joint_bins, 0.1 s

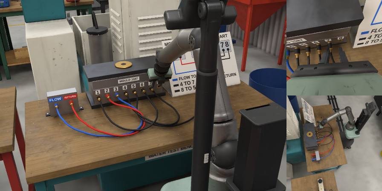R joints -6 19 -4 106 -9 21 16, 644 14 101, 58 -5 -82, -9 -100 0, 29. Torso joints 417. Camera -698 524 774, 85 -28 -46, -32 -95 -3

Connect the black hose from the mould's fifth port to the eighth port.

123 123 118 134 122 129 142 66 128
